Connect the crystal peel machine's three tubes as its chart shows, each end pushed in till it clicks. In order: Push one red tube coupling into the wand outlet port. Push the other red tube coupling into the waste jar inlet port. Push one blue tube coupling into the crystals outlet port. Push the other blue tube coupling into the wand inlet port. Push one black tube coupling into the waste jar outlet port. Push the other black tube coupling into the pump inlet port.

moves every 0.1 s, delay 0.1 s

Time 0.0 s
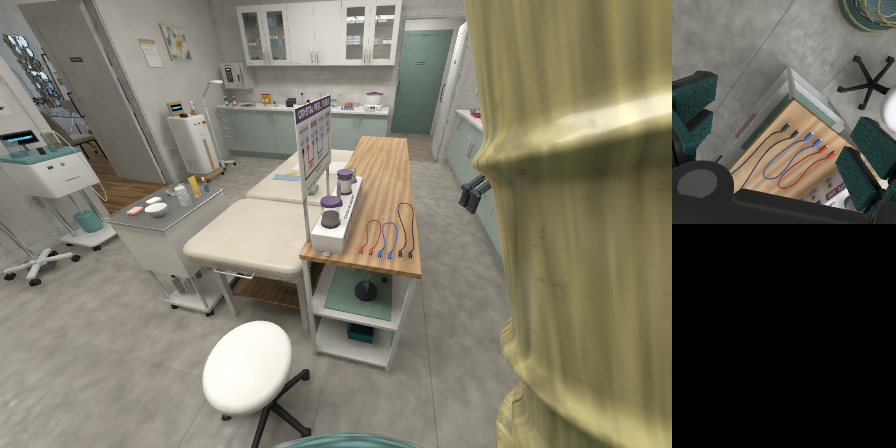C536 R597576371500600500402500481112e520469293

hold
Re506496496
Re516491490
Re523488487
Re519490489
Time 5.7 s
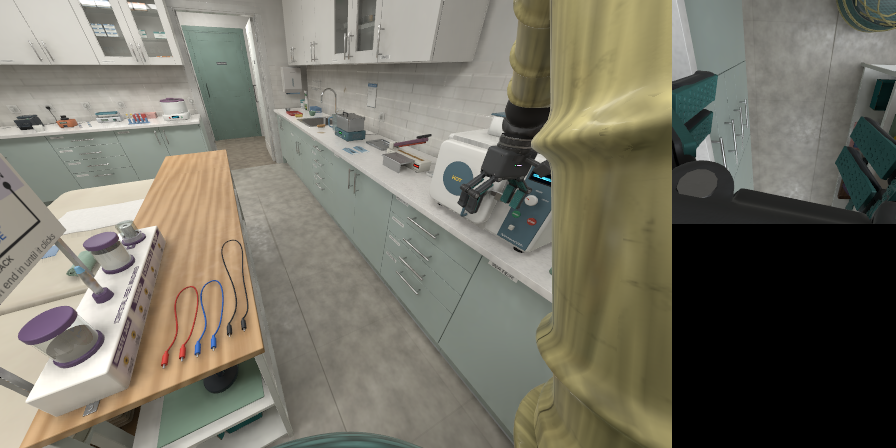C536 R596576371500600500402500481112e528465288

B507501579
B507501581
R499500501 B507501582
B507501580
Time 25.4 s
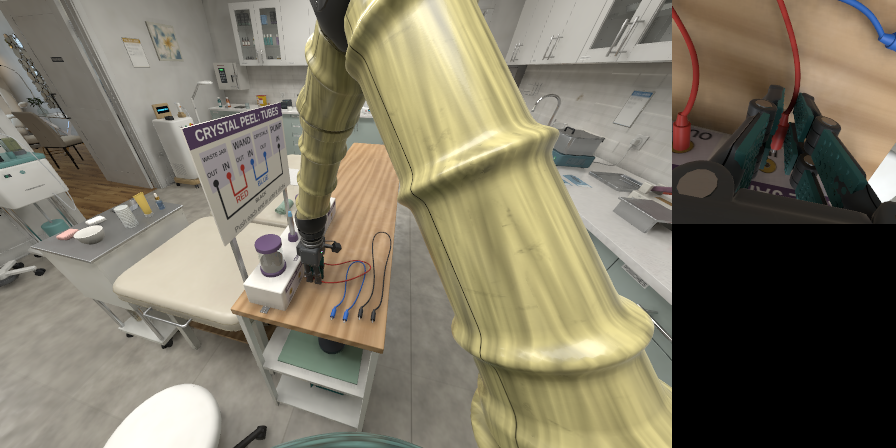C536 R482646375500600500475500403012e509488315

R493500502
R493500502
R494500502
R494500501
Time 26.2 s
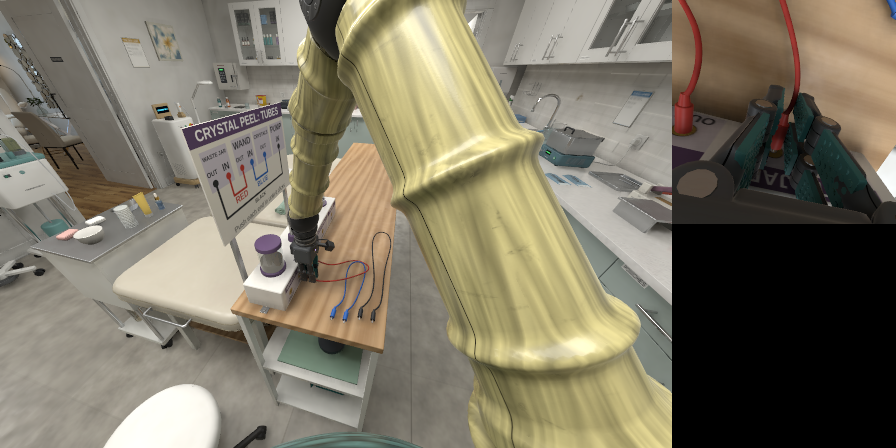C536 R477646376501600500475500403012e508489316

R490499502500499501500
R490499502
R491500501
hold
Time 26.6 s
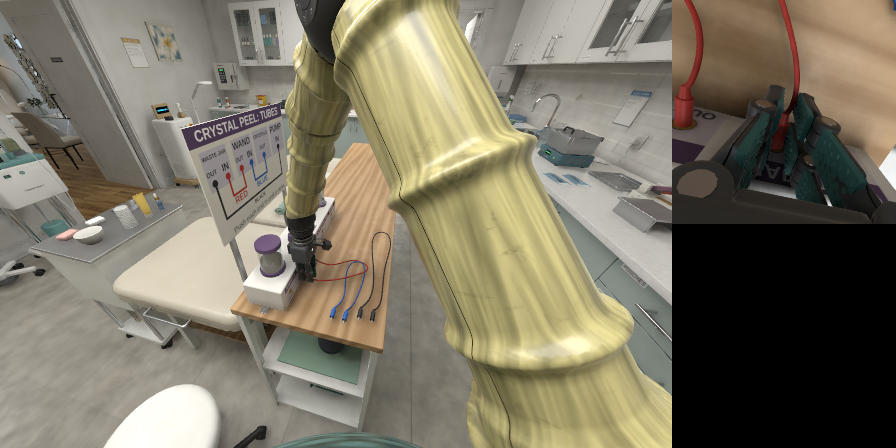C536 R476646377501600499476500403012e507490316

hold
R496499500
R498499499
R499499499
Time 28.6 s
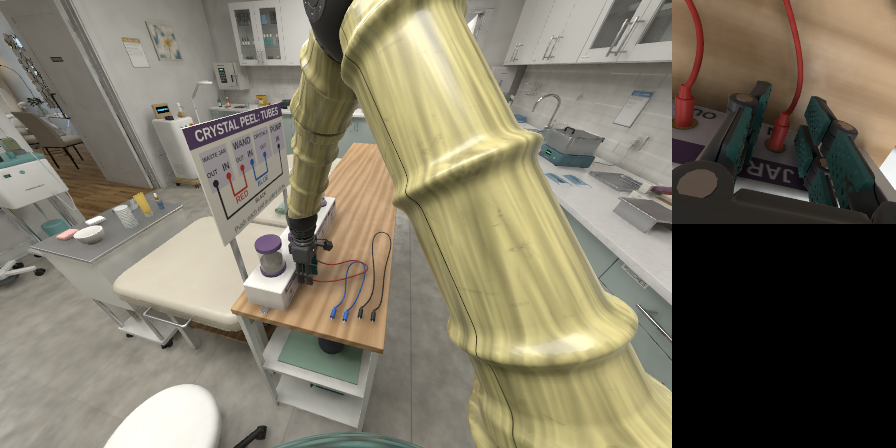C536 R476646377500600500476500403034e509489317

hold
R504491498500500500515
R508483495500499500500
R513478490500493500500
R516478486500485500500
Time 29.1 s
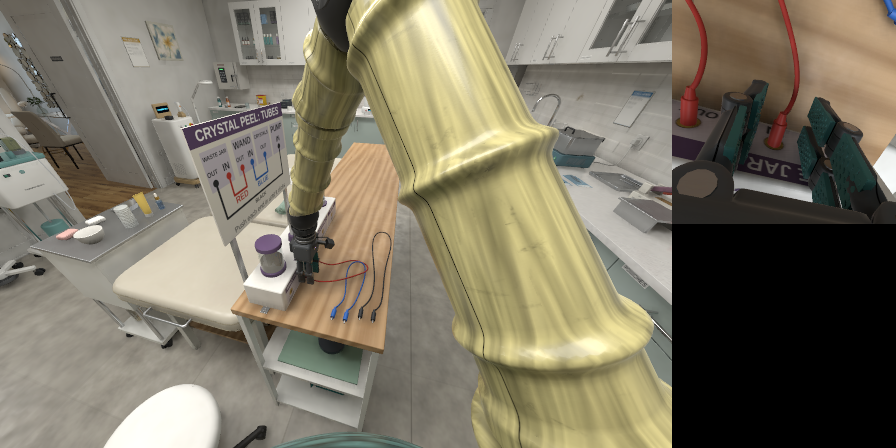C536 R479642375500600500478500403049e513485314

R516484484500477500500
R515491484499471500500
R514496484499469500500
R513499485500468500500
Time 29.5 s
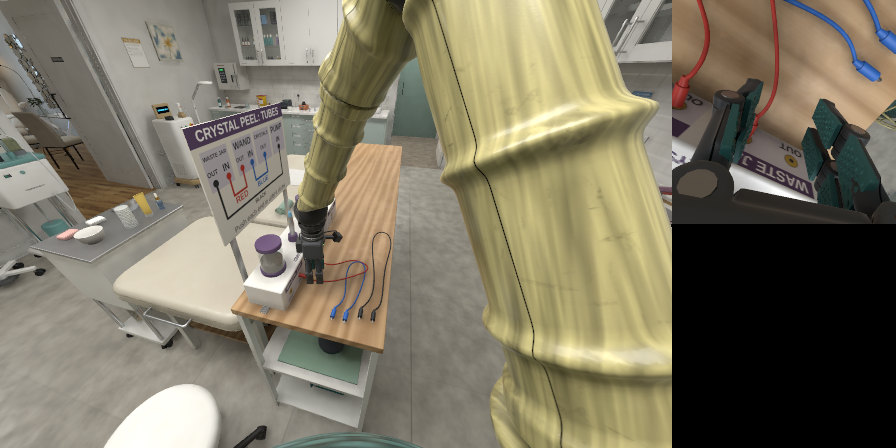C536 R486636369500600500514500401049e527479313

R513500485500468500500
R512501485500468499500
R512503485500469499500e522499504
R511504485499469500500e522500505
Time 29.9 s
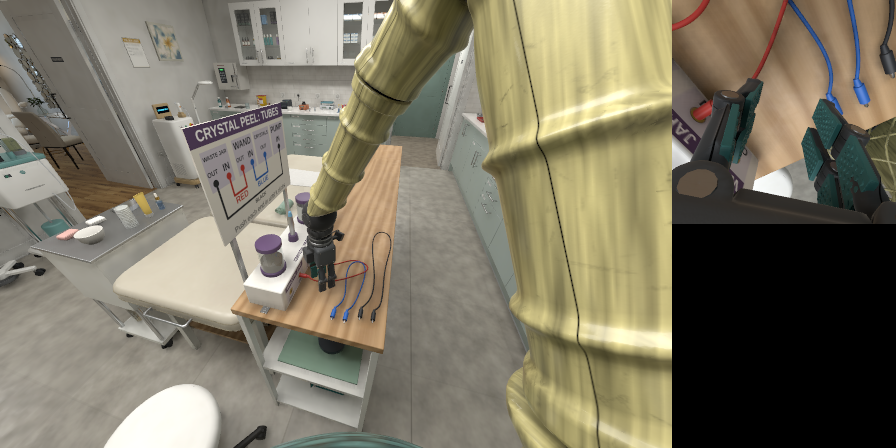C536 R491636363500600500558500419049e537478314

R512504485499468500500e524501506
R513506484500469500500
R512510484500471500500
R511513485500474500500
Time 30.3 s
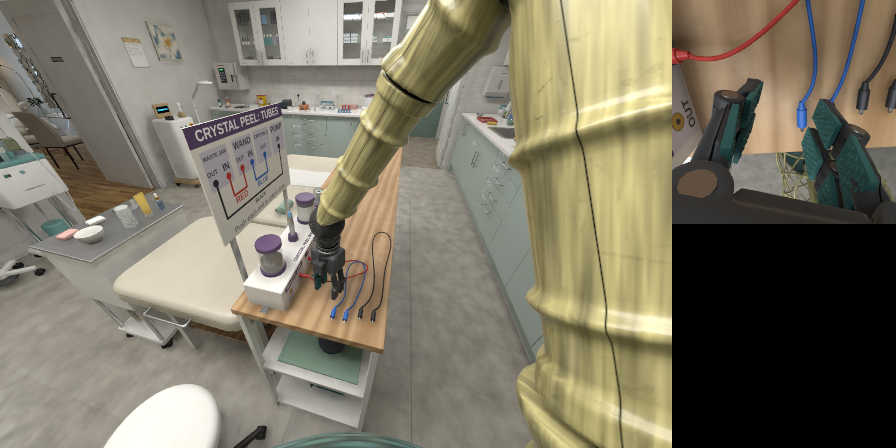C536 R497638356500600500588500453049e546478317

R508514490500483500500
R504512495500493500500
R501507498
hold
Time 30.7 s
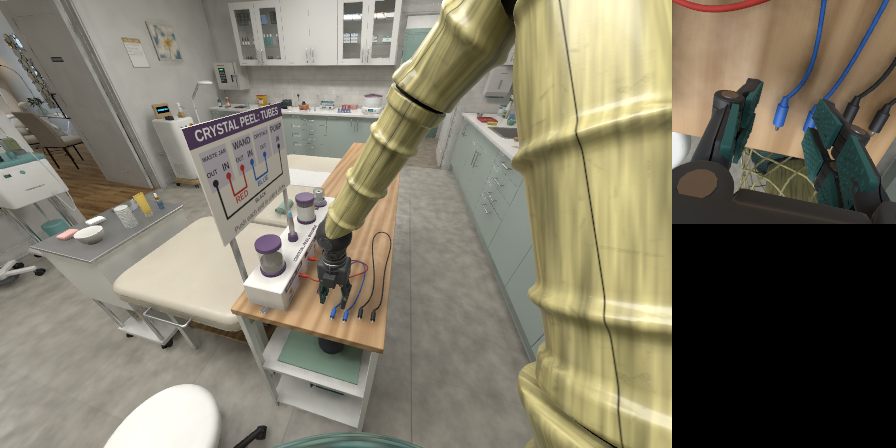C536 R499644352500600500596500473049e547481320

hold
hold
R501507499500506500476
R502514498500512500500
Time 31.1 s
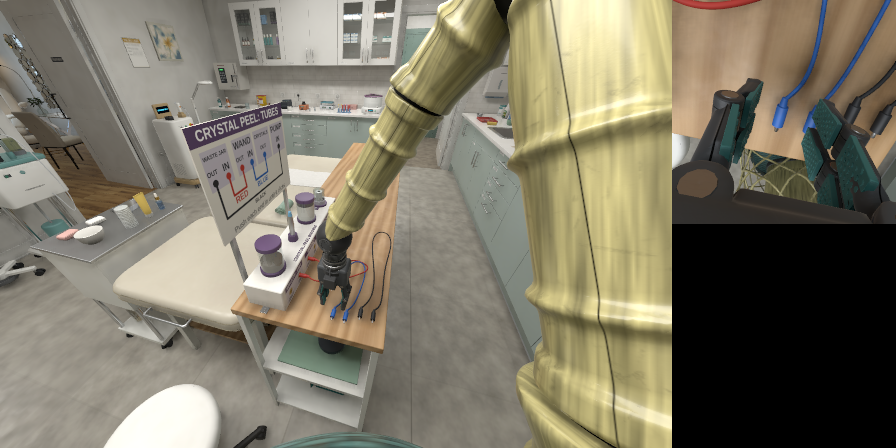C536 R499644353500600500596500472049e546481320

R502519498500512499500
R501519499500510499500
R500517499500506500500
R500512500500500500496
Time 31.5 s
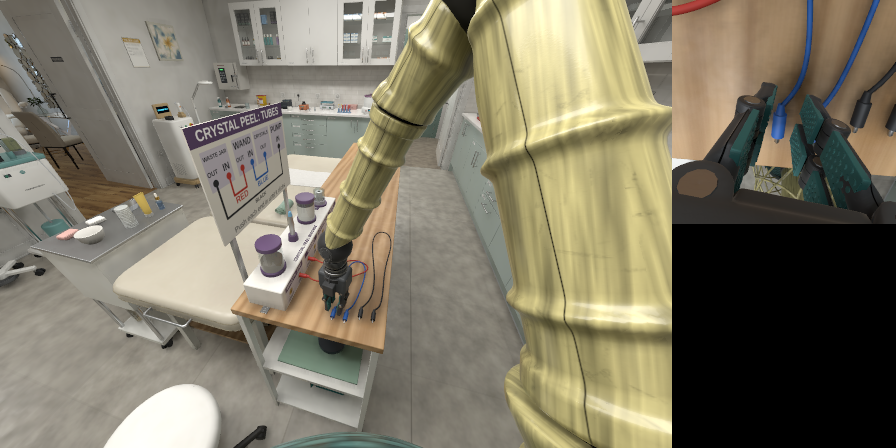C536 R500652352501600500590499456025e537485323

R499506501500488500500
R498501500500480500479
R498500500500485500500
R499500500500494500500
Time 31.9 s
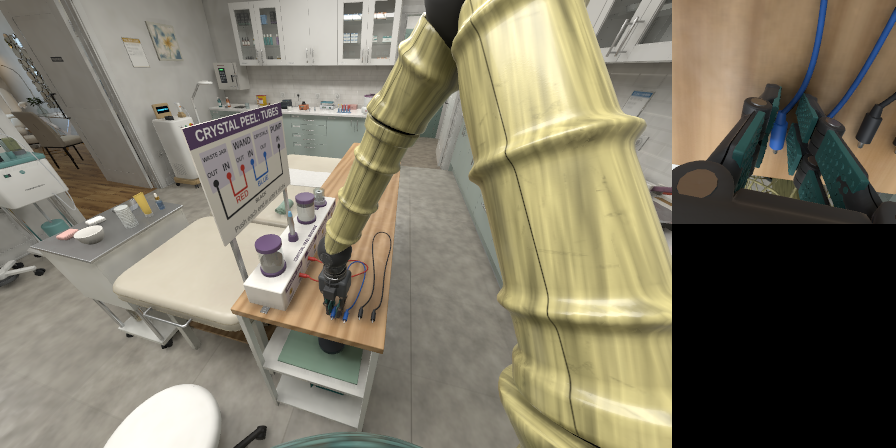C536 R500655352501600500596499473012e539486326

hold
hold
hold
hold
R500489500
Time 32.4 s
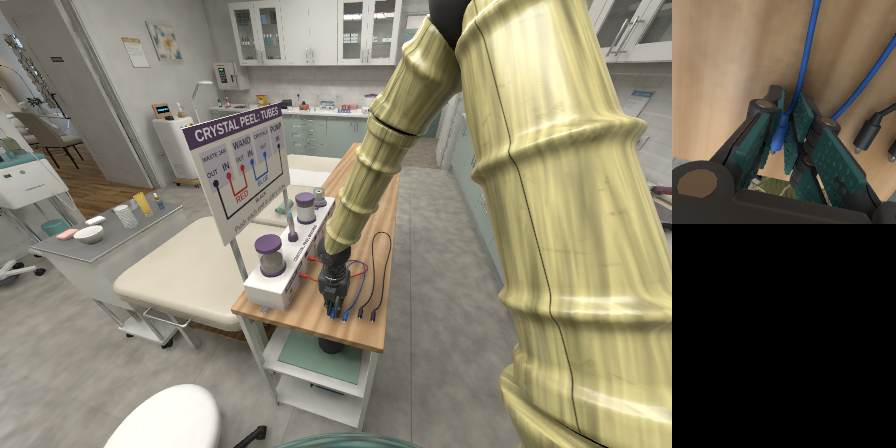C536 R500655352501600500597499475012e539487326

R500478501500501500500
R500466506500506500500
R500461515500513500500
R501466534500520500500
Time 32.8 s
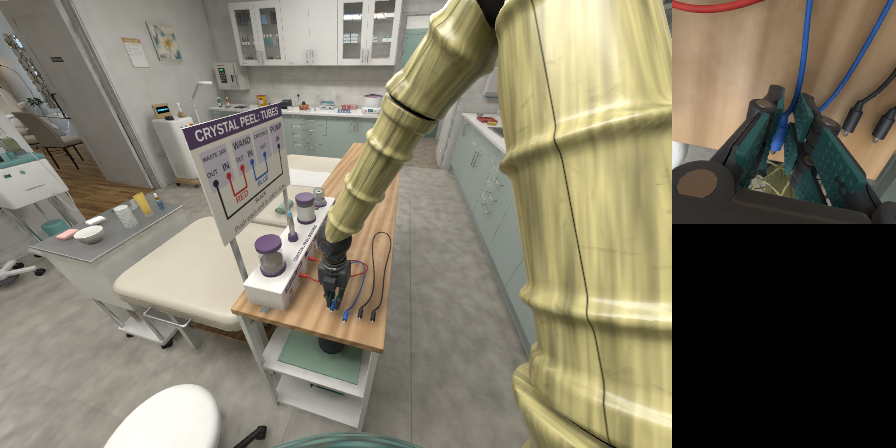C536 R500642355500600500594500466012e549480320

R502476553500527500500e510502503
R502489564500532500500e497510513
R502497566500534500500e487515518
R502500563501534500500e482517518
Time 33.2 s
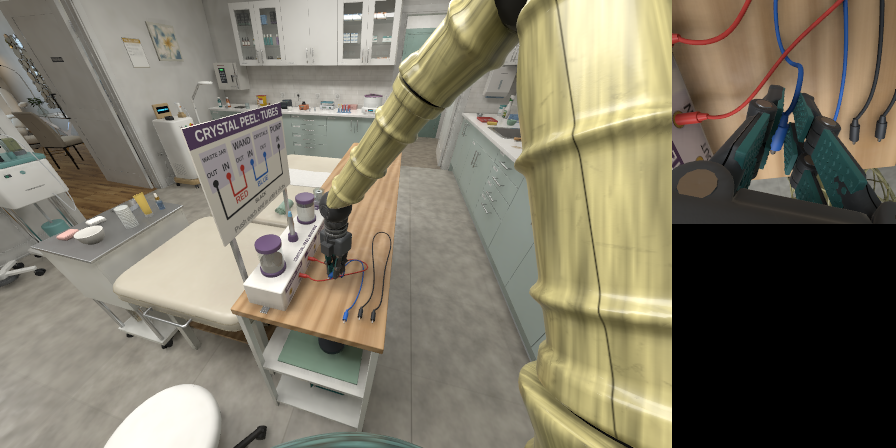C536 R500635380500600499570499429012e550484324

R502500561501534500500e479517518
R502500562501535500500e477519518
R502500562502534500500e477522519
R502501563502534499500e478525521
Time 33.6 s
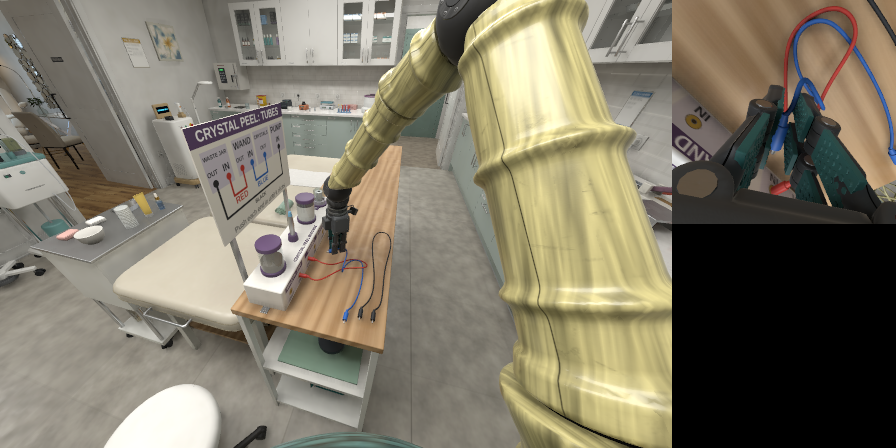C536 R501635406499600499526499404012e542492332

R502501563501532499500e479528523
R501505558501527500500e480531524
R500511549501521500500e484531522
R498517536502515500500
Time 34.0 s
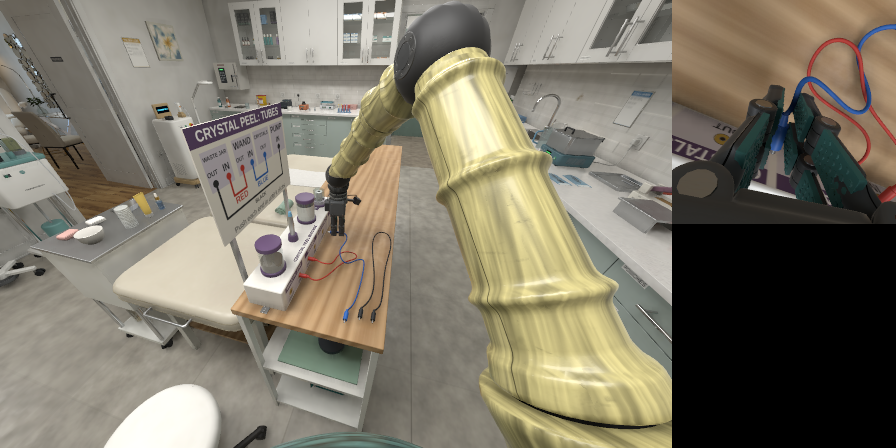C536 R501638431500600499486499401012e534506342

R497522523502510499500
R497521511501506500500
R497516504
R498508501501500500500
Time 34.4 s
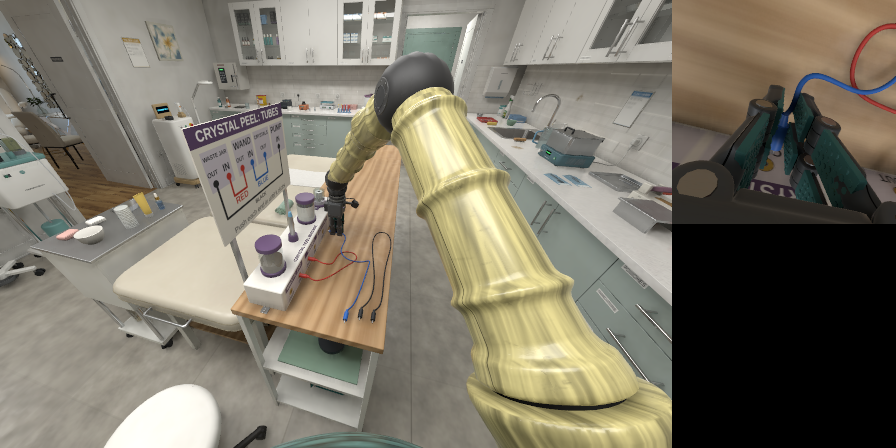C536 R500646438500600500475499403012e531514347

hold
hold
hold
hold
R498500501
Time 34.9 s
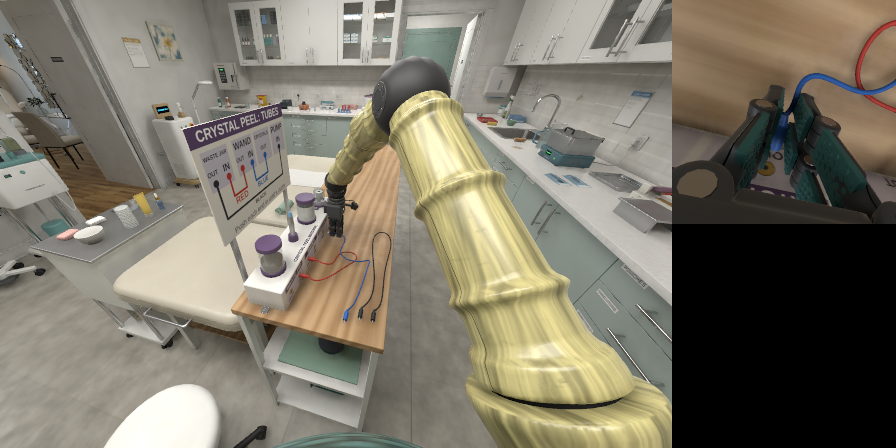C536 R500647438500600500476500403012e530515348

R494500502
R492500502
R493500502
R494499502
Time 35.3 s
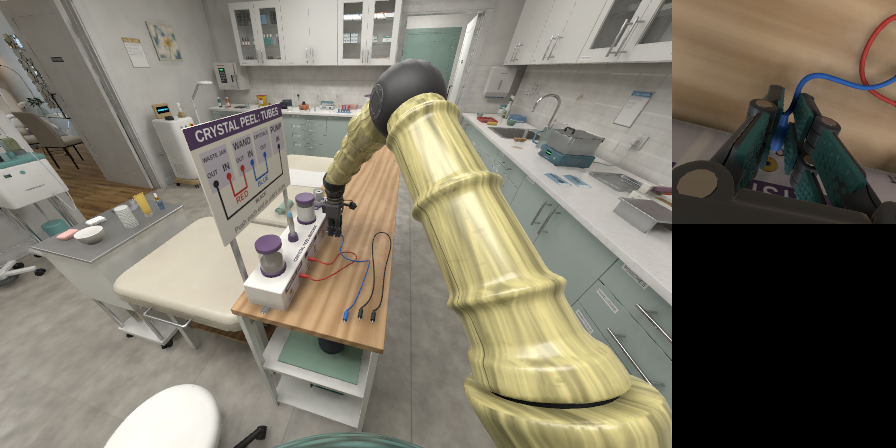C536 R497647438500600500476500403012e528516348

R493499502
R493499502
R494500501
R494500501
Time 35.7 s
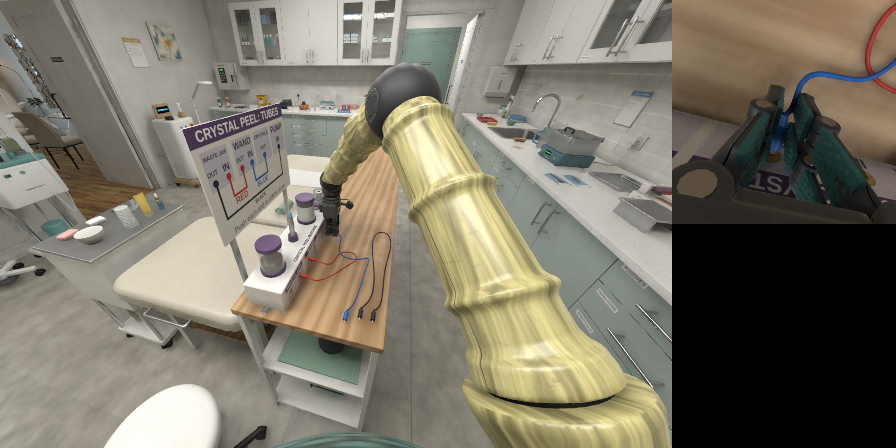C536 R495646439500600500476500403012e527517348

R493499501
R492500501
R491500501
R490500502
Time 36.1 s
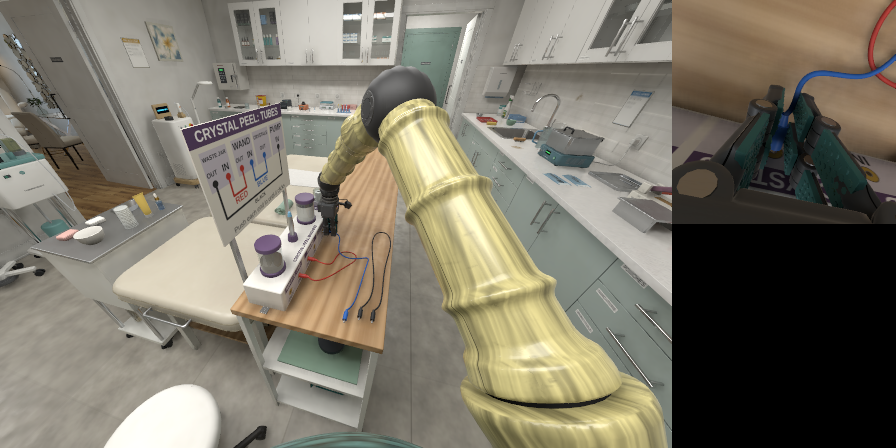C536 R493647440501600500475500403012e525518349

R489500502
hold
hold
R496500500
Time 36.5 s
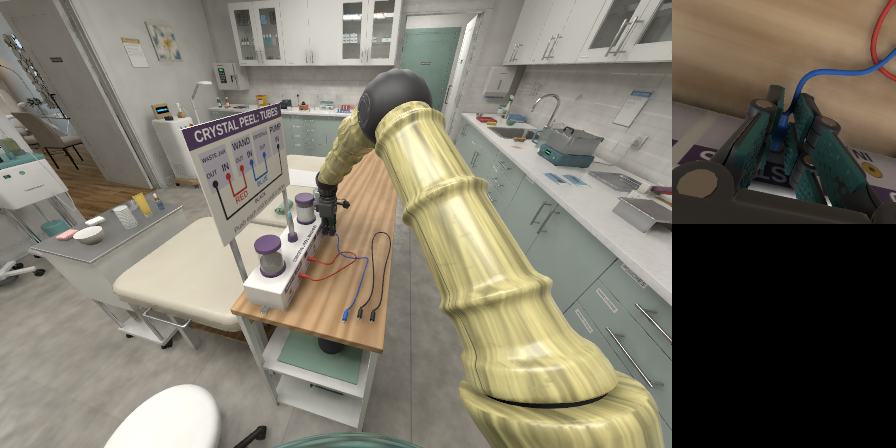C536 R492647440501600500475500403012e524518349

R498500499
R499499499
R500499499
R500499499
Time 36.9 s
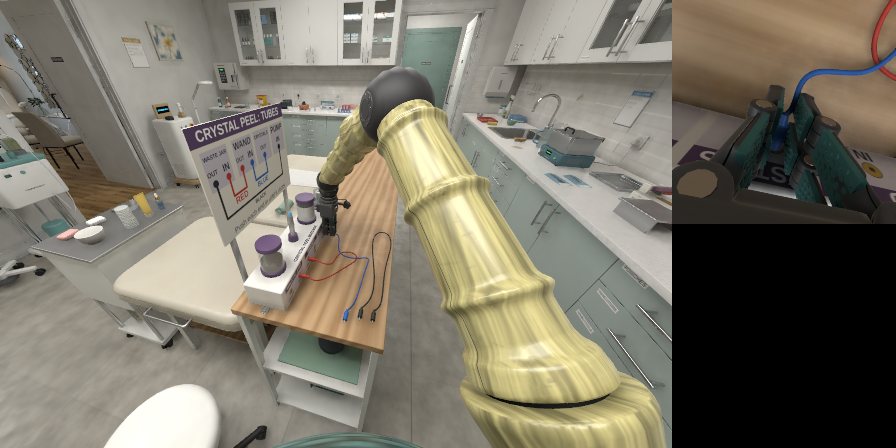C536 R493647440500600500475500403012e525518348

R500499499
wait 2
R500499499500499500522
hold
R500499499500500500500
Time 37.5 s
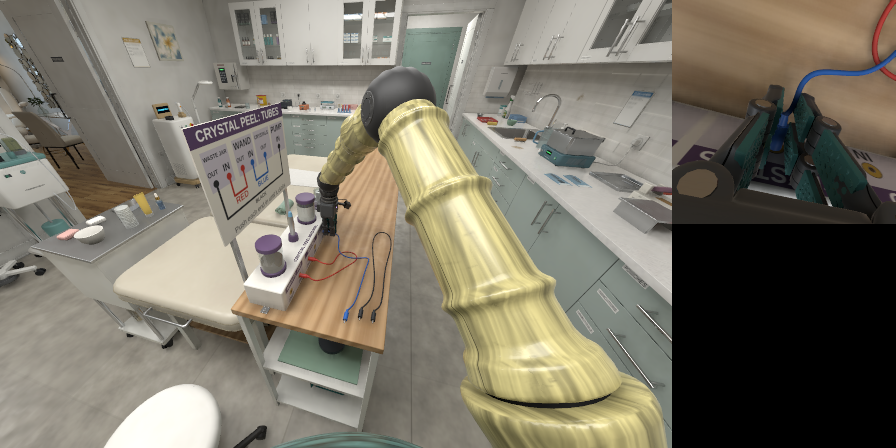C536 R493647440500600500476500403029e526517348

R500500500
hold
hold
hold
R503491498500500500515
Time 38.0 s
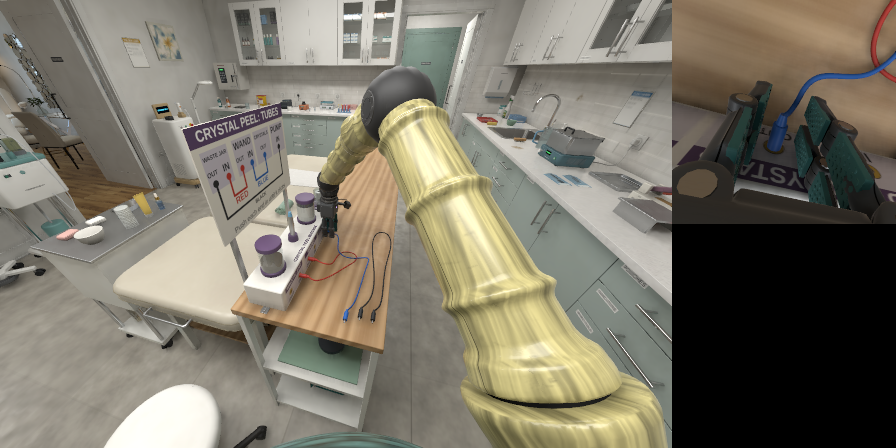C536 R493647440500600500476500403034e526517348

R505480494500499500500
R509470485500495500500
R511468472500490500500
R512477456500483500500
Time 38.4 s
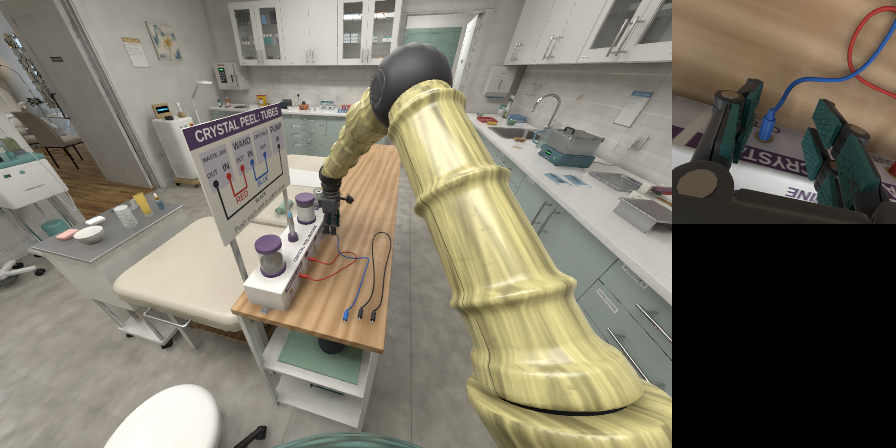C536 R496636433500600501483501401049e531507342

R511489442499475500500
R509497435499469500500
R508500436499467500500
R507502438499466500500
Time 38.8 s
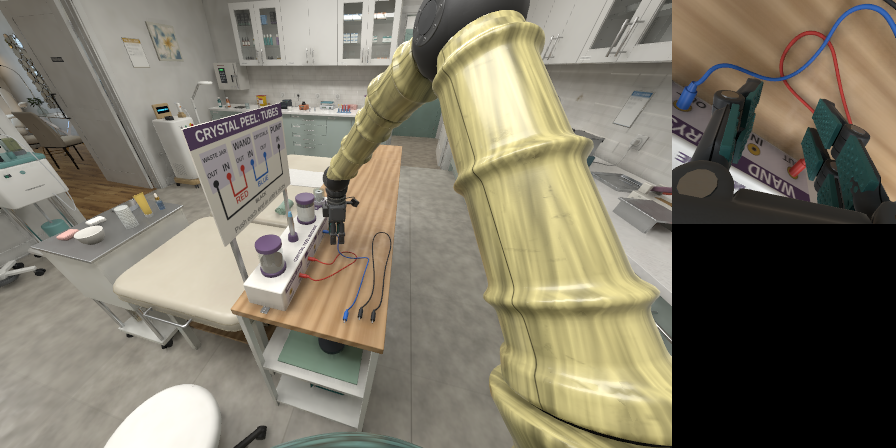C536 R501633407500600501525501403049e542491331

R507502440499465499500e523480480
R507502441499465499500e522482481
R507502439499465500500e524484482
R507502438499466500500
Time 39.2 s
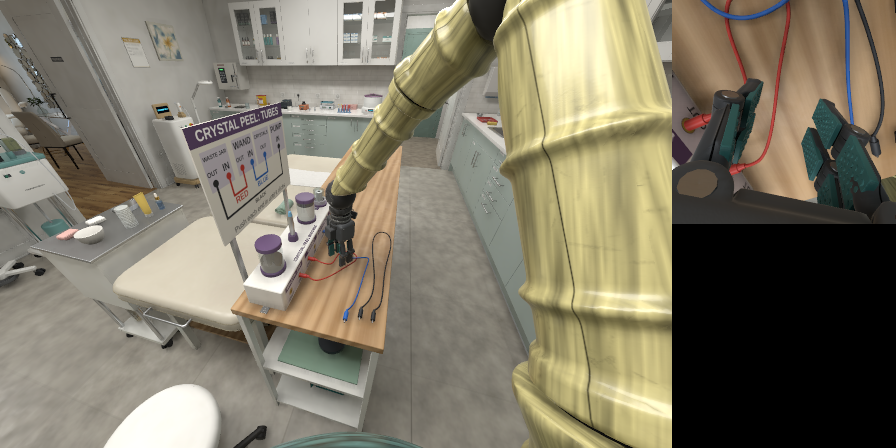C536 R504634382500600501570501429049e552482323

R508503438499468500500
R507505443499473500500
R506508451499478499500
R504514462498484499500
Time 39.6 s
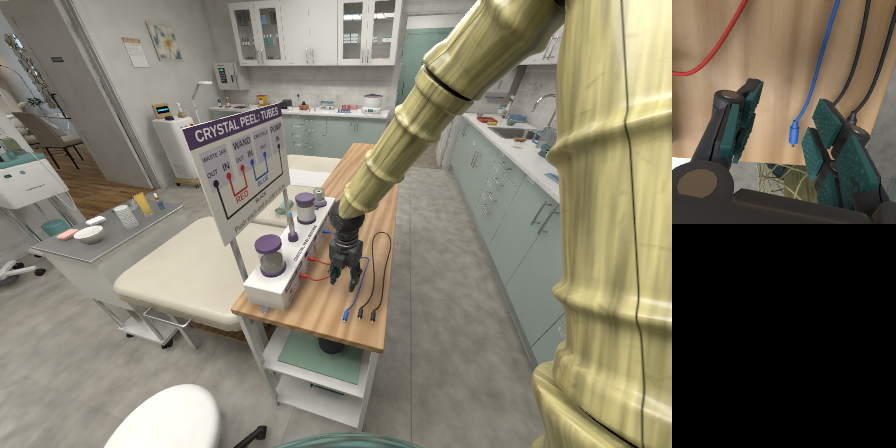C536 R508636358500600501593500463049e557477316

R502518474499489500500
R502518486499494500500
R501514494
R500508498
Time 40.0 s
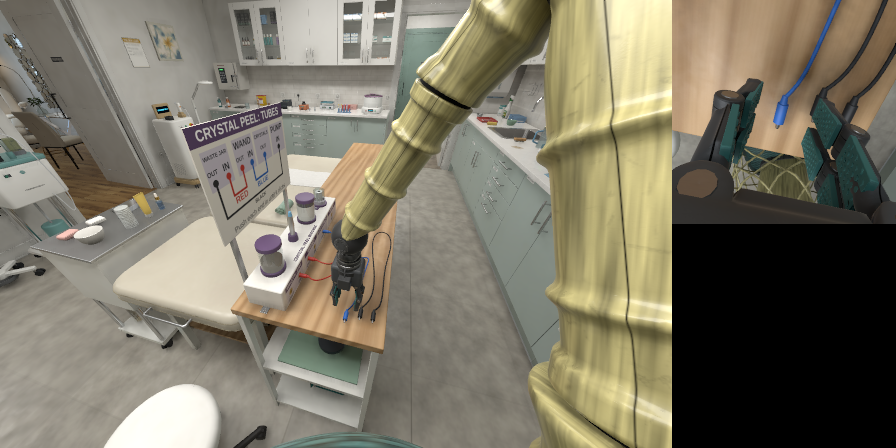C536 R509643350500600500596500473049e553479318

hold
hold
hold
R501507500500501500481
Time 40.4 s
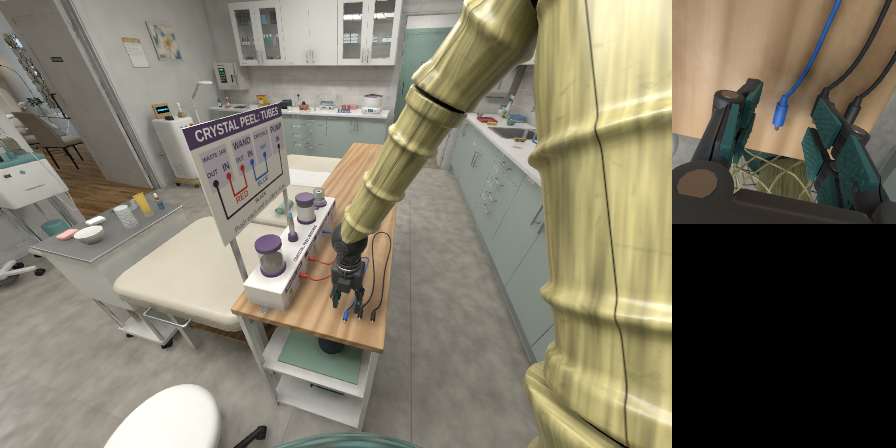C536 R509644350500600500596500473049e553479318

R501515500500503500500
R501520500500504500500
R500520499500503500500
R500516499
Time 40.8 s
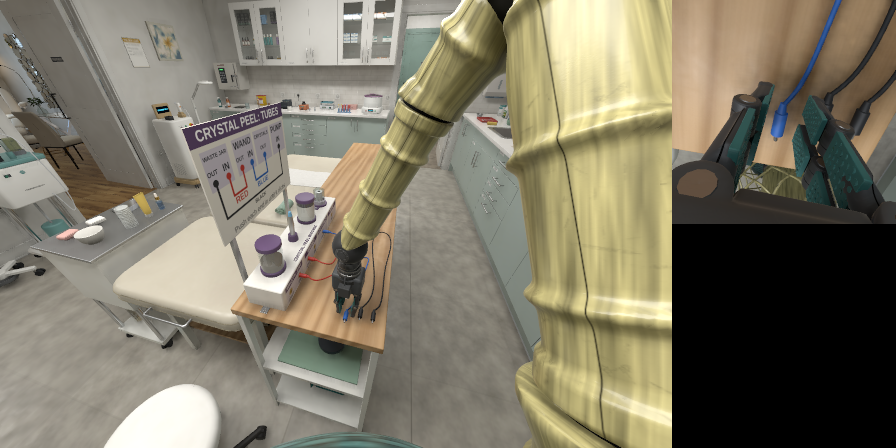C536 R509652350500600500595500468030e546483323

R500511500501500500491
R500506500501494500500
R498501500500490500500
R499500500500492500500
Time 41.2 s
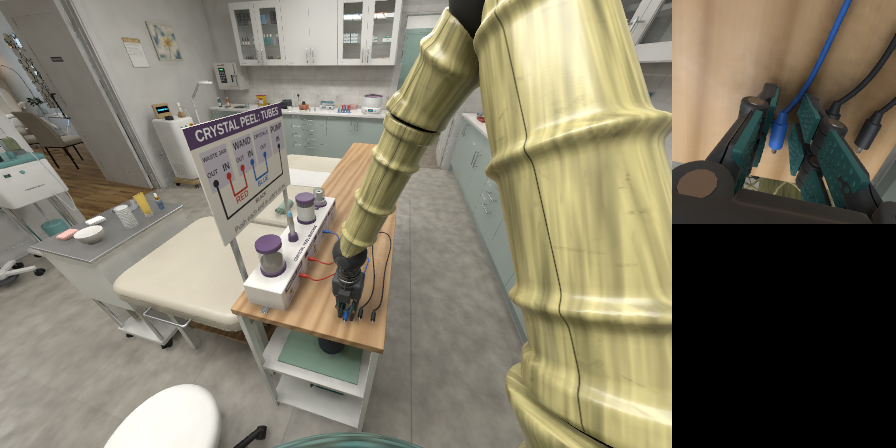C536 R509655350500600500597500475021e545485325

hold
hold
R499500500500500500479
hold
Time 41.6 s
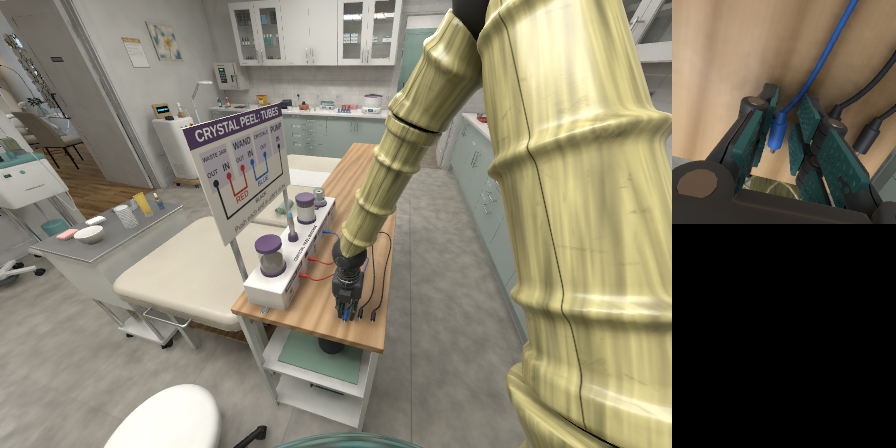C536 R509655350500600500598500478019e545485325

hold
hold
hold
hold
hold
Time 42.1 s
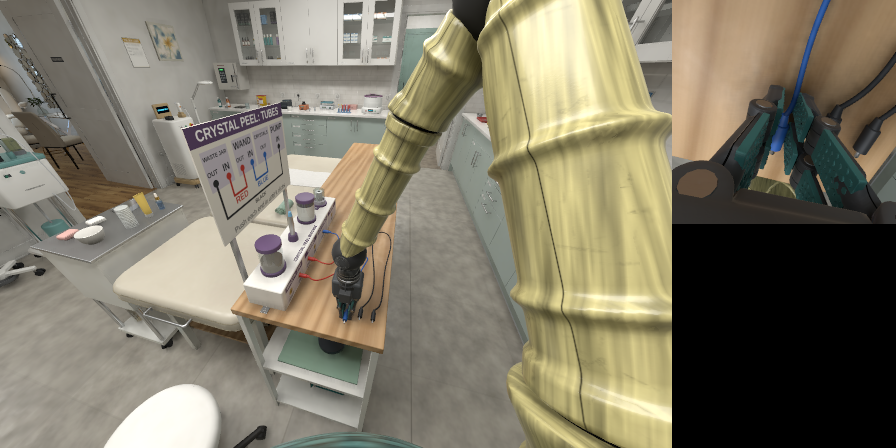C536 R509655350500600500598500478012e545485325

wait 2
R500491500
R500481500500502500500
R499469504500508500500e522484482
R497464511500514500500e522484480
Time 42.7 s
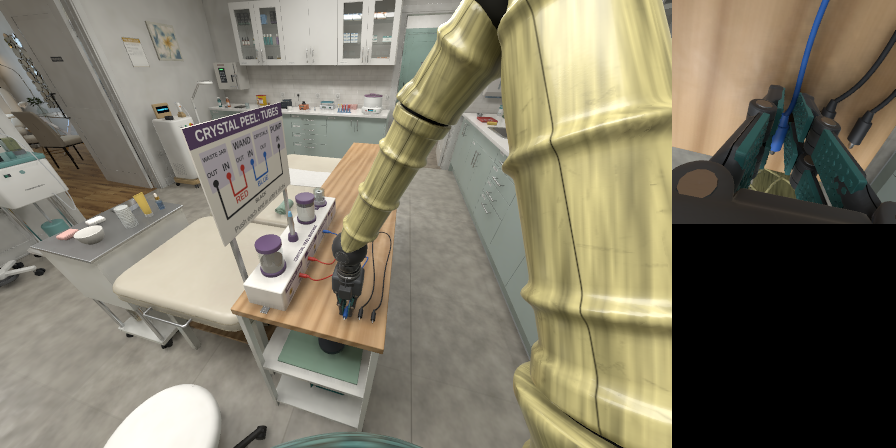C536 R509647351500600501596500474012e550481320

R494467527499522500500e515489486
R492476540499529500500e502497496
R490487545500532500500
R490496544500532500500
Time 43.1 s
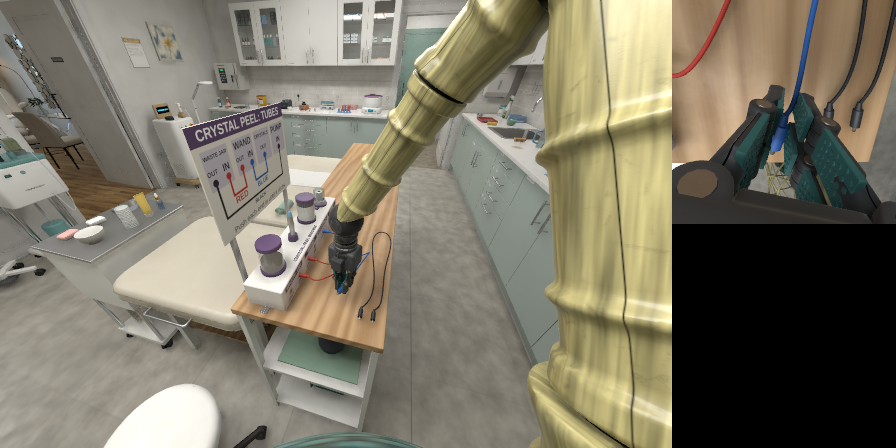C536 R506636365500600500579500439012e552479318

R490499542501532500500
R491500542501532500500
R492500541501532500500
R491500542501533500500
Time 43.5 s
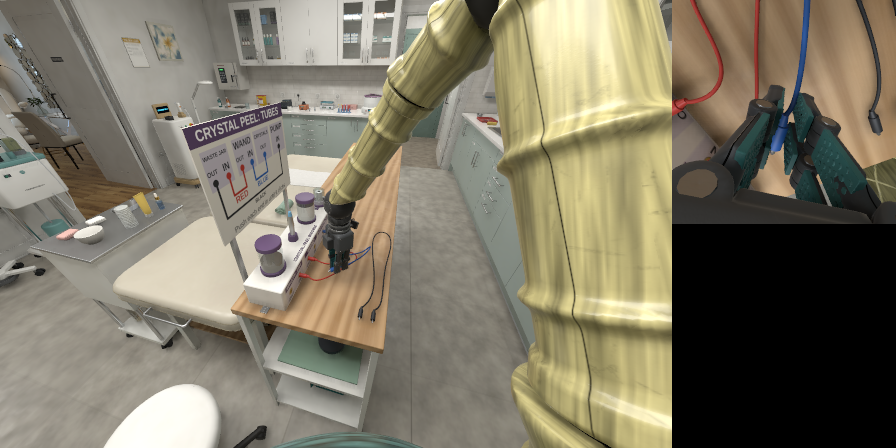C536 R501636384500600499541500409012e543483323

R491500543501532500500
R490500545501531500500
R490505544501528500500
R490510540501524500500
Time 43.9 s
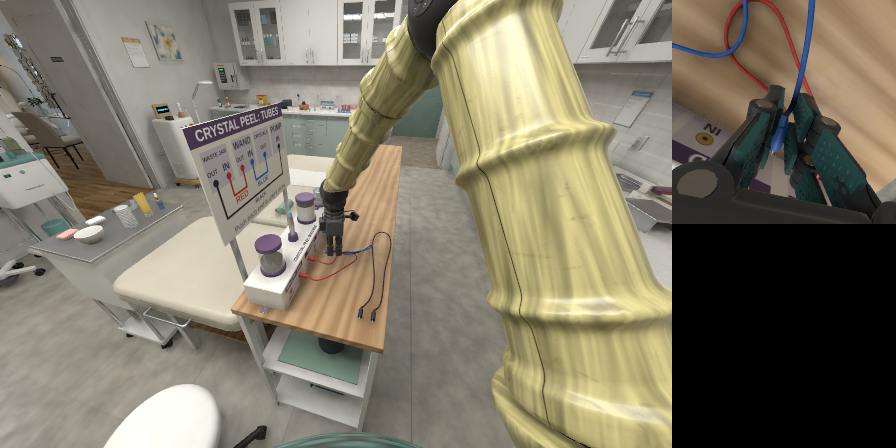C536 R497637402500600499496499400012e532491329

R491516530501519500500
R493519519501513500500
R495518510501507500500
R497513504
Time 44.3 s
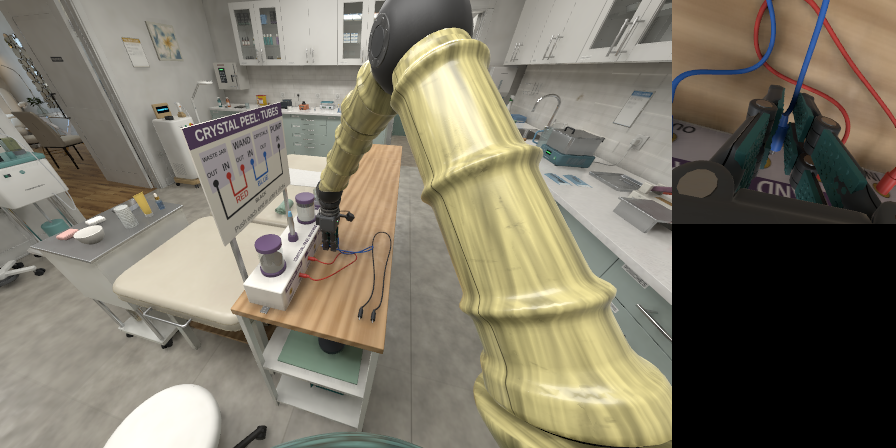C536 R494644412500600500475500403012e525499335

R498507501
hold
hold
hold
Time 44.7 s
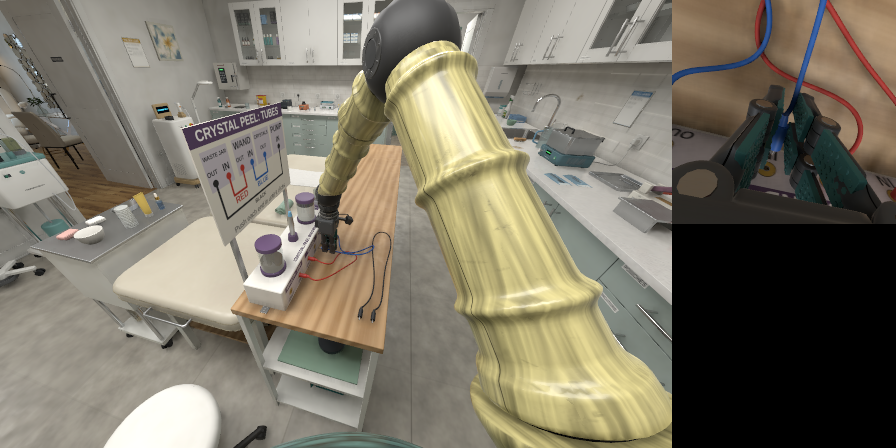C536 R493646412500600500475500403012e524501336

R497500500
R494500501
R493499502e492503500
R493499502
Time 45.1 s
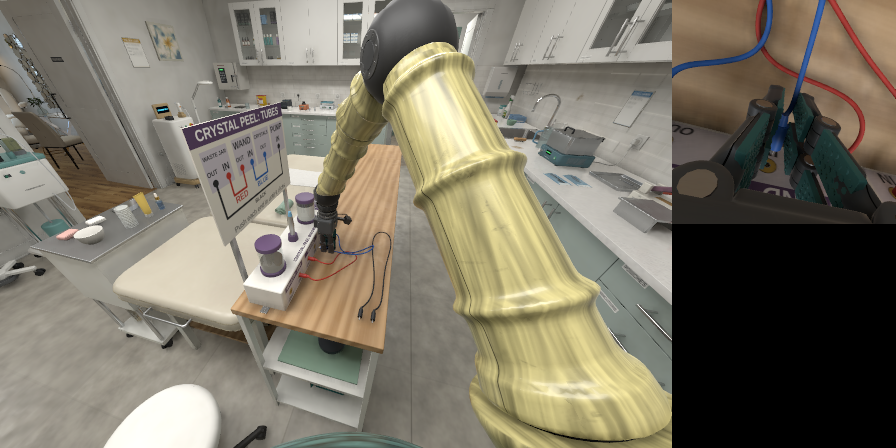C536 R491646413500600500476500403012e523501336

R493500501
R494500501
R494500502
R494500502
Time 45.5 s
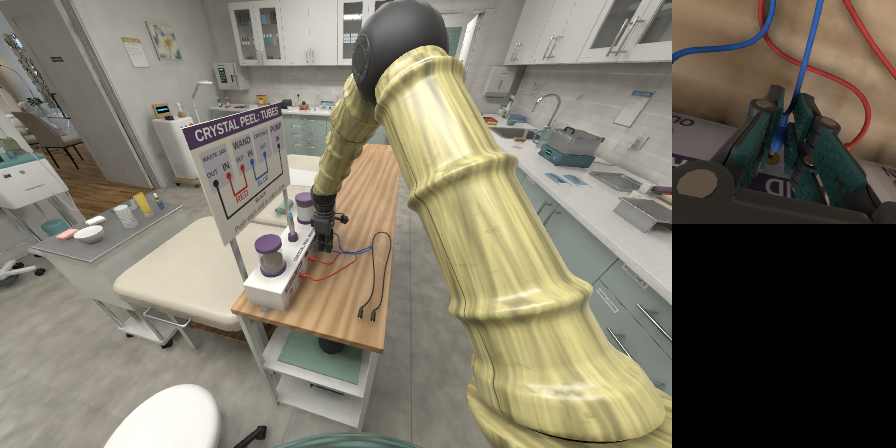C536 R489646413500600500475500403012e521502336

R494500502
R493499501
R493499501
R492499501
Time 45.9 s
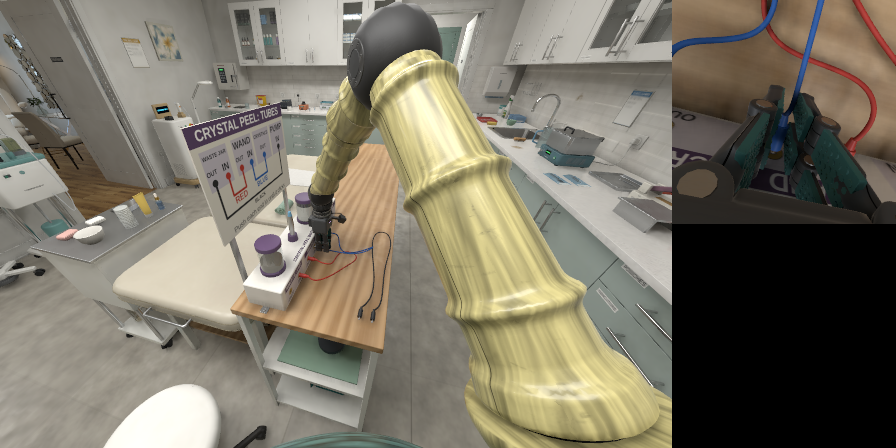C536 R487646414500600500475500403012e519503336

R490499501
R489499502500499501500
hold
hold
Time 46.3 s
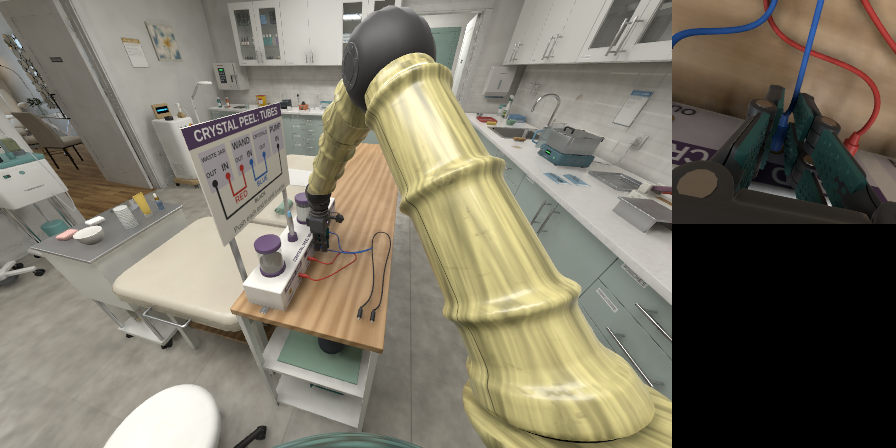C536 R486646414501600500476500403012e518504336

R493499500
R493499500
R496499500
R498499499
R499499499
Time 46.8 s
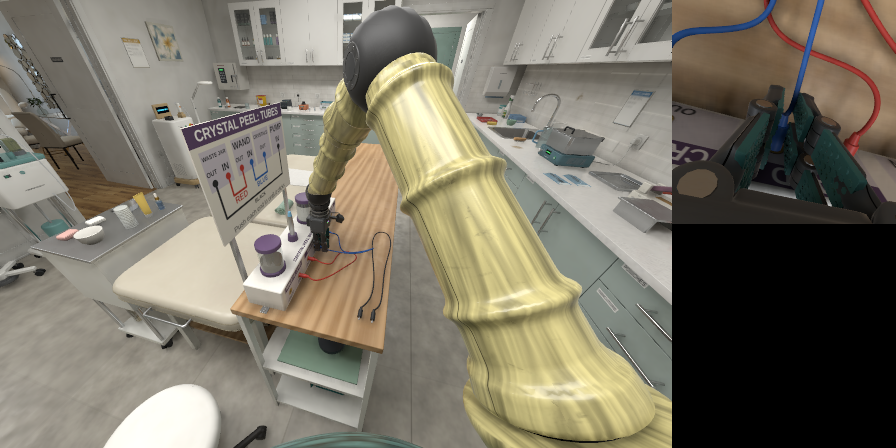C536 R486646414501600500476500403012e518503336

R501499498
hold
hold
R500499499500500500500 B500500500
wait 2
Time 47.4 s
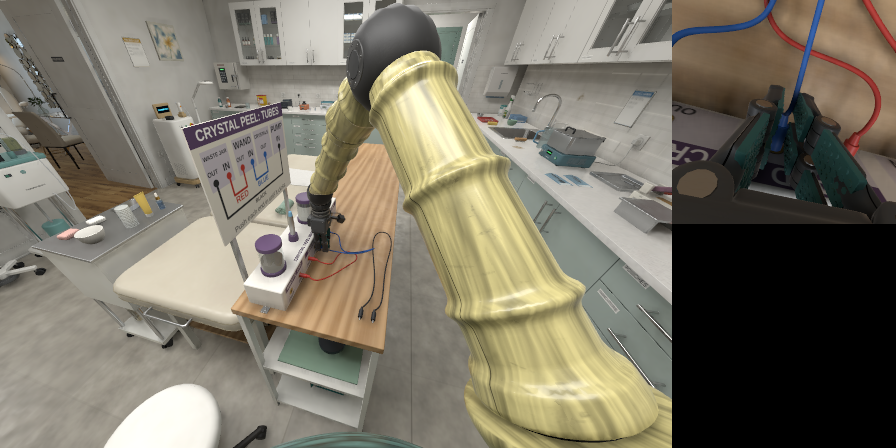C536 R487646414500600500475500403012e519503336

hold
R500500500
hold
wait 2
R500500500500500500522
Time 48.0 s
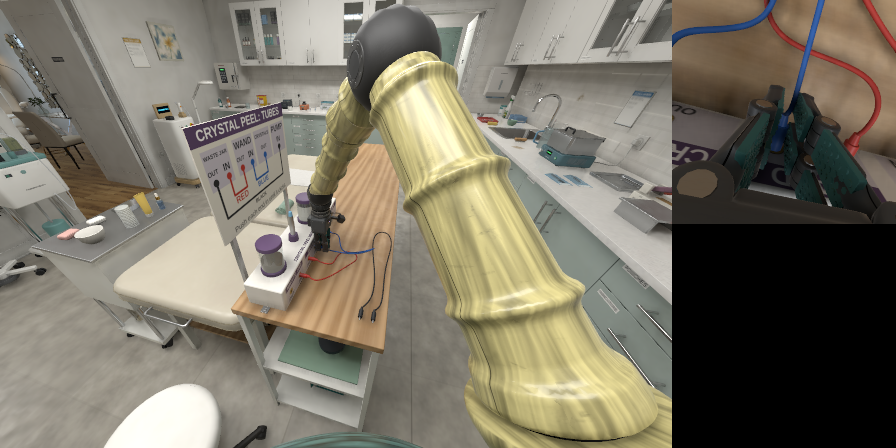C536 R487647414500600500476500403012e519503336

hold
hold
hold
R500499499
